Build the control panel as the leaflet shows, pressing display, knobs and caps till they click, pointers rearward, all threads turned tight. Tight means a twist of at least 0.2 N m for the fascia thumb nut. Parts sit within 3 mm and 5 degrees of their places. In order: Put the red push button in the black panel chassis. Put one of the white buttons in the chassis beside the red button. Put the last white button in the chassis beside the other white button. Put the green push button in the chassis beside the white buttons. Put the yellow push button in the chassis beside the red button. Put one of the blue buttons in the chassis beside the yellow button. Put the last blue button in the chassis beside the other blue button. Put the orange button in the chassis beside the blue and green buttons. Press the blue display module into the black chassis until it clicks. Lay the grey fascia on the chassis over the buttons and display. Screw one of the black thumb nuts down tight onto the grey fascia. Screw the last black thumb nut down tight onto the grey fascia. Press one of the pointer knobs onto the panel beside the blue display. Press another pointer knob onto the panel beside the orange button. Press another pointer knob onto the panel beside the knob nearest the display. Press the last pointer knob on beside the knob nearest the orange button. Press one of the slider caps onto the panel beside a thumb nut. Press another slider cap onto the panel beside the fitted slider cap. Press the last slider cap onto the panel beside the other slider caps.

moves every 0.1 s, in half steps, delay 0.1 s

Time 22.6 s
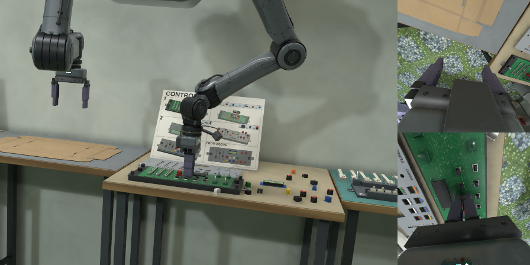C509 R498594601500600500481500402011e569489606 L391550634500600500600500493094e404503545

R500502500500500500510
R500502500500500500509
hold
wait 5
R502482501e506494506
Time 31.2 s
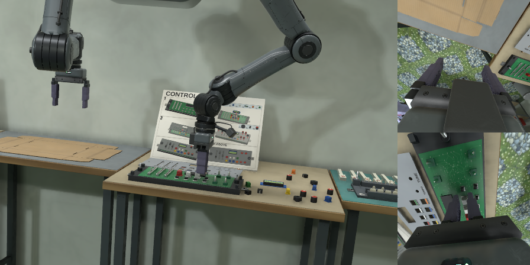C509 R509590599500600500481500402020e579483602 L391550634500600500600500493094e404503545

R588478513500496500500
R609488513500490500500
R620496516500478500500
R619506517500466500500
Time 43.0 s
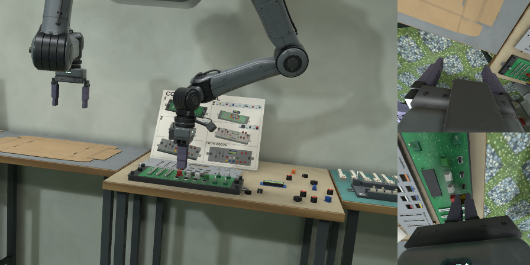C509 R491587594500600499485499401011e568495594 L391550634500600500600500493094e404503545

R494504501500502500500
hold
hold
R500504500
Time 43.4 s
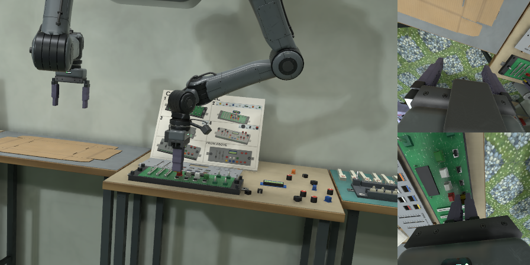C509 R489589595500600500481500402011e566497593 L391550634500600500600500493094e404503545

R502510501
R502516501
R501520498501500503500
R500520500
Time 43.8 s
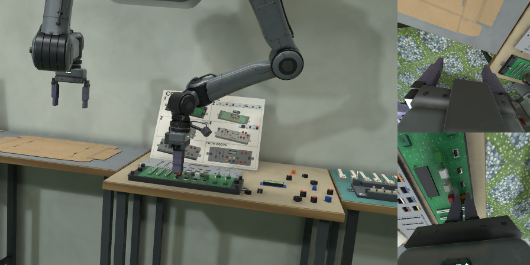C509 R489591595500600500481500402011e566496594 L391550634500600500600500493094e404503545

R500514500
R500506500
hold
hold
R502502501500500500510
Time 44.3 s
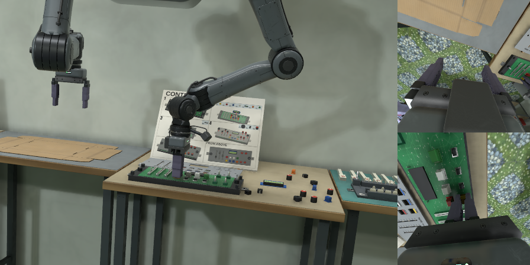C509 R489594595499600500481500402011e566496595 L391550634500600500600500493094e404503545

R502502501500500500509
hold
hold
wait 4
R498482499
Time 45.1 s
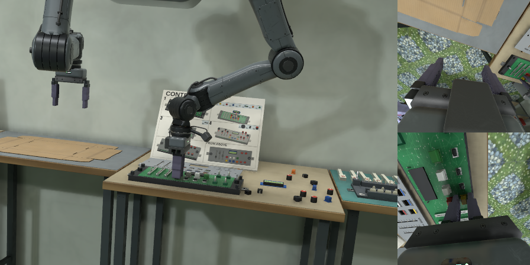C509 R489594595499600500481500402020e566496595 L391550634500600500600500493094e404503545

R504466501500500500508
R529466503500492500500
R558472507498480499500
R588478513501468498500e565444518
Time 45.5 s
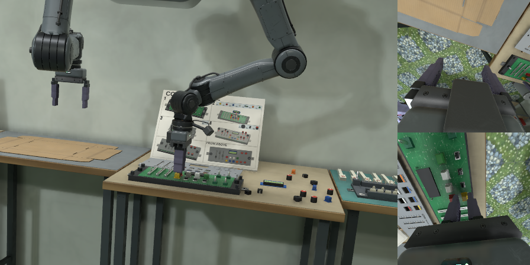C509 R490589595499600500482500402020e569494594 L391550634500600500600500493094e404503545

R606484514500462500500e579424515
R619490513500458500500e581416501
R623494515500458500500
R621496517500458500500
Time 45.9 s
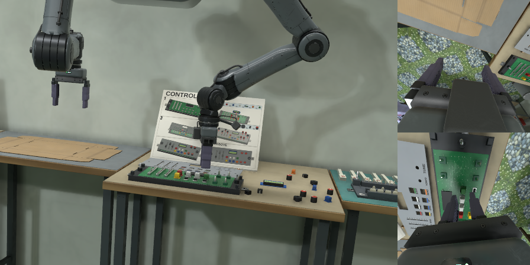C509 R514585598500600500511500401028e586479596 L391550634500600500600500493094e404503545

R621498517500456500500
R623500515500456500500
R623502515500456500500
R624504516500456500500
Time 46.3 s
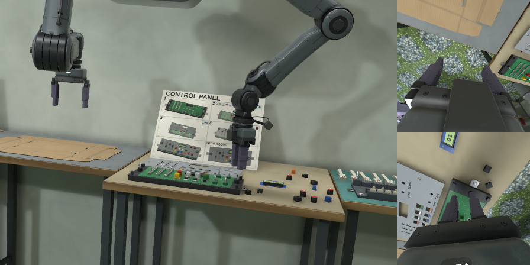C509 R538584601500600500539500408028e599462590 L391550634500600500600500493094e404503545

R624504516500456500500
R623506515500456500500
R621510517500456500500
R621512517500456500500
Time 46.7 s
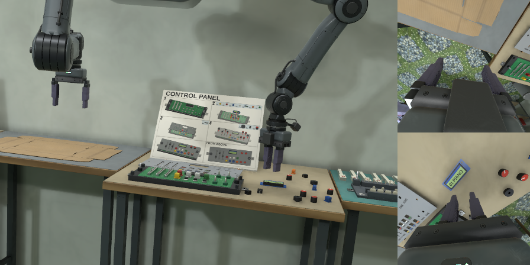C509 R569585605500600500571500429028e604451583 L391550634500600500600500493094e404503545

R620516516500458500500e503488502
R606520514500462500500e498498513
R588522513500468500500
R560526507500478500500
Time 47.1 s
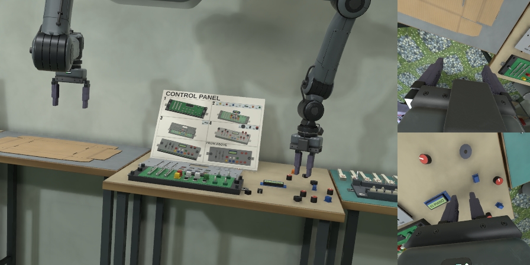C509 R595589609500600500589500455028e605449583 L391550634500600500600500493094e404503545

R537526503501488498500
R515516503501494498500
R506506502
hold
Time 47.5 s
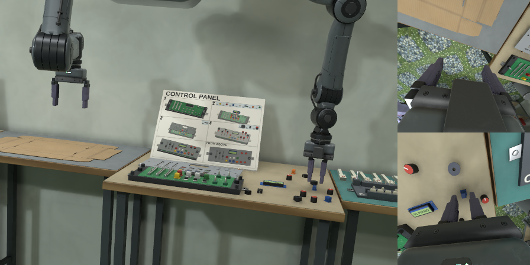C509 R605594610500600500594500466028e603452586 L391550634500600500600500493094e404503545

hold
R498514499500500500500
R500528500
R497528501500498500500
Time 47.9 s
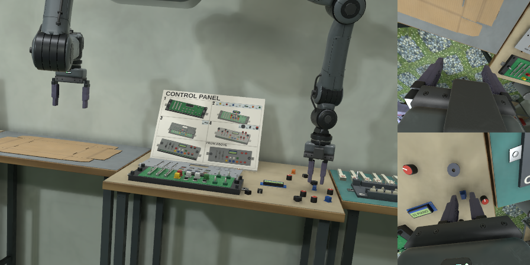C509 R605595610500600500594500466028e603454587 L391550634500600500600500493094e404503545

R499520502
R502510501
hold
R501500498
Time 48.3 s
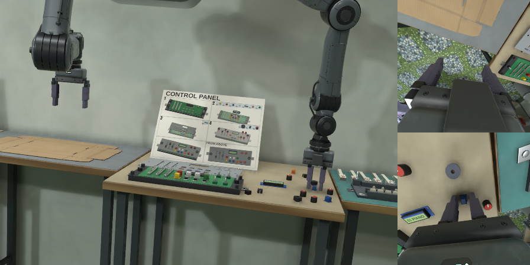C509 R605600610500600500594500467028e601458589 L391550634500600500600500493094e404503545

R501500498500500500472
hold
hold
hold
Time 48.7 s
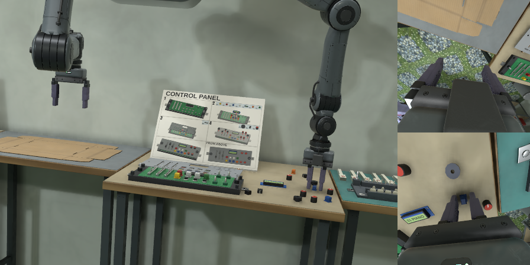C509 R605600610500600500594500467021e601458589 L391550634500600500600500493094e404503545

hold
hold
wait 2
R500486500
R497470501500502500500
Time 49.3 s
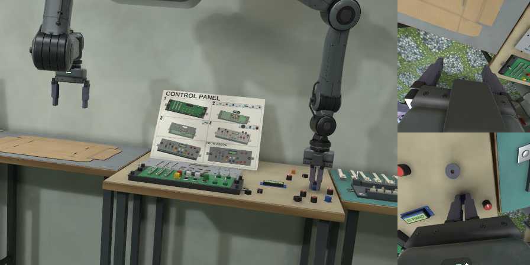C509 R605600610500600500594500467011e601458589 L391550634500600500600500493094e404503545

R479458498500508500500
R457456493500516500500
R427462487500528500500
R404468486499536502500
